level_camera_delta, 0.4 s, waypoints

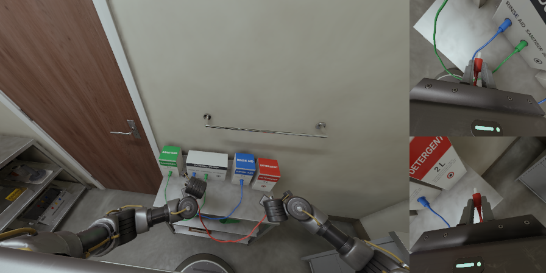R 337 752 270, 35 85 39, 74 0 -67, 17. L -69 754 342, -16 93 34, 90 0 43, 17. Base. Camera 880, 0 70 71, 100 0 0

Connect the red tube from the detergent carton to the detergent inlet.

R500530540513452493483 L622528540530550506483 B500500500
